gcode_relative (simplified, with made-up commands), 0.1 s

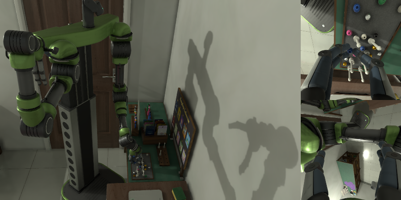R 188 -404 1668, -23 36 -90, 56 -71 -43, 126, tips 0 -75 146, 12 74 147, -12 74 147. L 361 74 780, 1 1 -100, 71 70 2, 5, tips 0 12 146, 12 -10 147, -12 -10 147. Base. Camera 1021 -939 2165, -42 71 -56, 83 55 9

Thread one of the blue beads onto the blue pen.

T2 G91 G1 X-2.2 Y4.6 Z18.4 A0.3 B0.4 C1.0 S0.0
